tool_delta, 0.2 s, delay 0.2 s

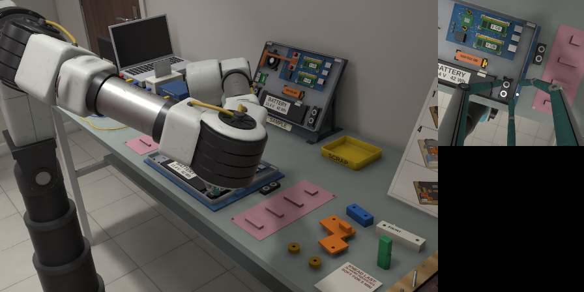R -39 631 1022, 8 99 14, 42 9 -90, 46, tips 0 -28 200, 24 14 200, -28 17 201. Base. Camera 680, -4 46 89, 100 8 0

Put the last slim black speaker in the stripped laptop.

R531508485524519579505t500496500i503502500m500498499 B500500500
